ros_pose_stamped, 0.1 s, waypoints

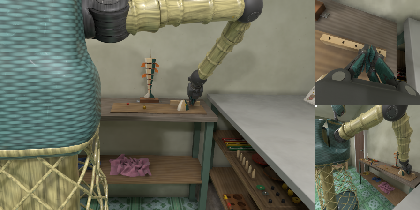R 723 -636 49, 69 -1 -72, -3 -100 -1, 3. Base. Camera -826 -316 463, 96 -7 -28, -6 -100 3
pose: {position: {x: 0.7231, y: -0.6358, z: 0.0487}, orientation: {x: 0.927, y: -0.014, z: 0.374, w: 0.001}}
gripper: {position: 0.0032}
base: {forward: 0.0000, left: 0.0000, turn_left: 0.000}

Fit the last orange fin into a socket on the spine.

pose: {position: {x: 0.7232, y: -0.6365, z: 0.0532}, orientation: {x: 0.927, y: -0.016, z: 0.375, w: 0.004}}
gripper: {position: 0.0000}
base: {forward: -0.0001, left: 0.0000, turn_left: -0.001}
